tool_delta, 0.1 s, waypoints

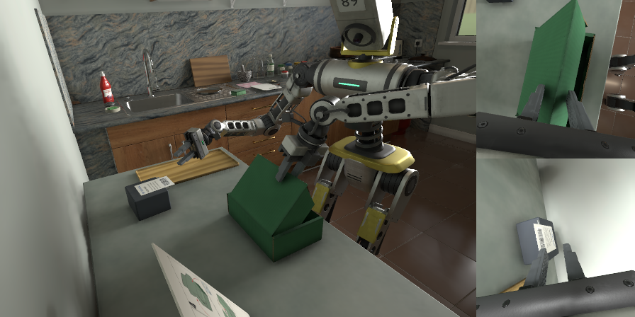R -232 418 925, -54 21 -81, -19 -97 -13, 26. L 110 375 677, -38 90 21, 85 25 46, 37. Base. Camera 549, -2 42 91, 100 6 0

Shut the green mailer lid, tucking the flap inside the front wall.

R501500501 L489533527516501507497 B500500500
